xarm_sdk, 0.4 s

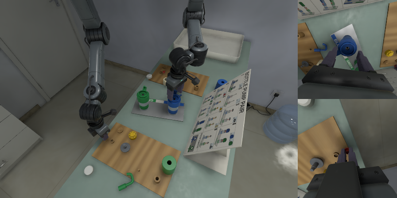R 277 -304 30, 0 -1 -100, -84 -54 0, 12. L 230 92 159, 0 0 -100, 42 -91 0, 62. Base. Camera 691 -166 724, -63 16 -76, 30 95 -4
right.set_servo_cartesian([276.6, -304.5, 30.4, 180.0, -0.5, -57.3])
right.set_gripper_position(108)
left.set_servo_cartesian([229.9, 91.5, 159.2, 180.0, -0.1, 24.5])
left.set_gripper_position(558)
base.move(0.0, 0.0, 0.0)

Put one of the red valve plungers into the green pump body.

right.set_servo_cartesian([276.6, -304.5, 33.0, 180.0, -0.4, -57.2])
right.set_gripper_position(0)
left.set_gripper_position(563)
base.move(0.0, -0.2, 0.0)
